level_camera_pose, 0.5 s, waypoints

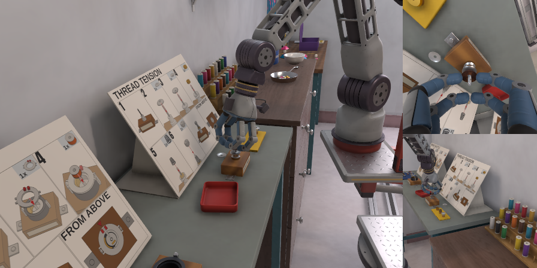R 49 418 813, -30 94 -18, 52 0 -85, 21, tips 18 -19 131, 18 18 131, -18 9 127, -18 -9 128. Base. Camera 484, -3 41 91, 100 7 0
R512604453470594482552500415021t500500500i500500500m500500500r500500500 B500500500

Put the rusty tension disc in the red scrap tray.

R511597450469593481552500415007t500505498i500490495
